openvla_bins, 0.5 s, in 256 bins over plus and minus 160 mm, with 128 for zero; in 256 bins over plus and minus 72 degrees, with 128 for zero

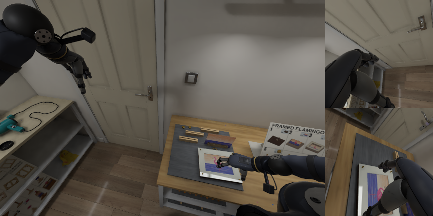R 346 324 618, 0 74 67, -81 -39 44, 96, tips 15 -12 123, 24 106 124, 6 106 126, -10 40 69, -21 38 62. L -294 -98 465, 0 75 66, 29 64 -72, 96, tips 15 12 123, 21 -106 124, 4 -106 125, -13 -107 122, -28 -104 102. Base. Camera 816, 0 -75 -66

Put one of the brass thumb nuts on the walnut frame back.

130 112 130 128 128 128 194 128 142 129 128 115 129 128 118 128 128 128 127 128 129 127 128 128 128 128 128 128 255 128 128 128 128 128 128 128 128 128 128 128 128 128 128 128 128 128 128
